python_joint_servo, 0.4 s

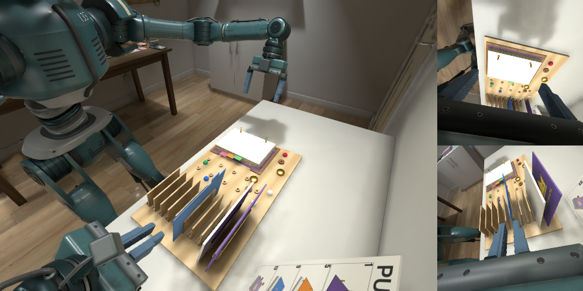R joints 74 67 -88 85 -36 62 -70, 484 -258 179, 8 83 -55, 93 -27 -26, 12. L joints 75 46 -66 62 97 -98 90, 545 317 192, -11 -36 -92, 96 -28 -1, 110. Torso joints 389. Base. Camera 664 -380 522, -30 72 -63, 93 37 -2
right.servo_j([1.293, 1.169, -1.543, 1.490, -0.633, 1.084, -1.223])
right.gripper.move(0.012)
left.servo_j([1.310, 0.807, -1.145, 1.085, 1.695, -1.709, 1.566])
left.gripper.move(0.110)
torso.move(0.389)
base.move(0.000, 0.000, 0.000)

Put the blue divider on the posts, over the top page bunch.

right.servo_j([1.278, 1.155, -1.545, 1.511, -0.647, 1.040, -1.221])
left.servo_j([1.311, 0.807, -1.145, 1.084, 1.695, -1.709, 1.566])
